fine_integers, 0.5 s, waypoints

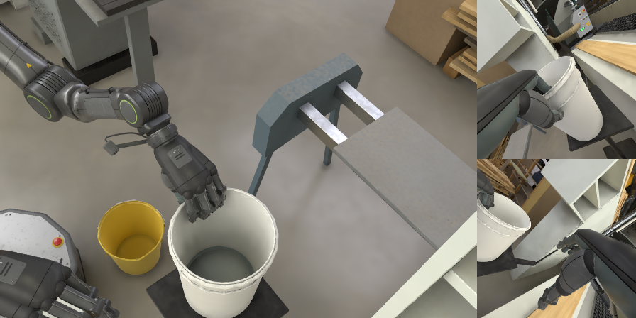R 679 -408 1378, 33 -18 -93, 94 -2 34, 114, tips 18 -13 147, 25 124 148, 5 125 149, -15 125 145, -33 123 122. L 819 -142 1252, 23 -20 -95, -71 64 -31, 0, tips 18 -45 147, 25 -60 149, 5 -63 149, -15 -67 144, -32 -86 130. Camera 916 -605 2131, -2 57 -82, 99 12 6
67920,-40827,137764,20111,19009,1708,11420,1775,-1265,14699,2509,12409,14842,470,12465,14913,-1493,12509,14473,-3344,12296,12239,81930,-14224,125237,-12115,27243,-4240,0,1801,-4455,14720,2459,-6045,14865,451,-6261,14908,-1483,-6734,14431,-3249,-8605,12986

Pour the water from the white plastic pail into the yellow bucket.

67959,-40829,137795,20111,19005,1707,11420,1774,-1264,14699,2510,12407,14843,469,12464,14914,-1494,12507,14473,-3344,12294,12240,81936,-14214,127983,-12183,27238,-4307,43,2090,-7637,13252,2373,-4383,14076,548,-5222,14409,-1480,-6499,14361,-3254,-8317,12987
